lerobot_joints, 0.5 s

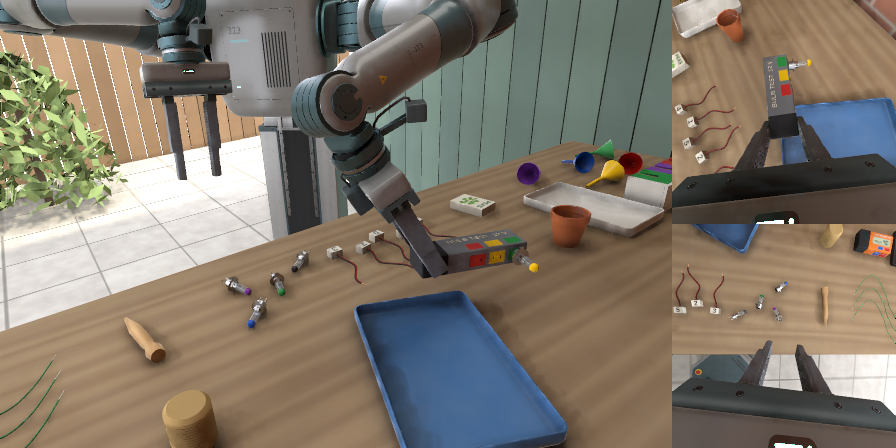R joints 101 10 -94 99 -91 82 46, 589 72 194, 20 7 -98, 68 -73 9, 44. L joints 98 40 -114 79 87 -99 -25, 642 445 92, -24 44 -87, 88 47 0, 48. Torso joints 688. Camera 1232 487 416, -87 -26 -41, -26 96 -6
{"right_j1.pos": 101.3, "right_j2.pos": 10.1, "right_j3.pos": -94.0, "right_j4.pos": 99.3, "right_j5.pos": -91.1, "right_j6.pos": 82.0, "right_j7.pos": 46.4, "right_grip.pos": 34, "left_j1.pos": 97.6, "left_j2.pos": 40.1, "left_j3.pos": -114.1, "left_j4.pos": 78.5, "left_j5.pos": 86.9, "left_j6.pos": -99.4, "left_j7.pos": -25.2, "left_grip.pos": 37, "t1.pos": 688.2}

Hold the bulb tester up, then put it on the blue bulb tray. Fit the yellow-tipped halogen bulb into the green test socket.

{"right_j1.pos": 101.2, "right_j2.pos": 10.2, "right_j3.pos": -94.1, "right_j4.pos": 99.3, "right_j5.pos": -91.2, "right_j6.pos": 81.9, "right_j7.pos": 46.4, "right_grip.pos": 34, "left_j1.pos": 99.4, "left_j2.pos": 42.8, "left_j3.pos": -116.4, "left_j4.pos": 88.2, "left_j5.pos": 77.0, "left_j6.pos": -92.4, "left_j7.pos": -41.7, "left_grip.pos": 29, "t1.pos": 689.4}
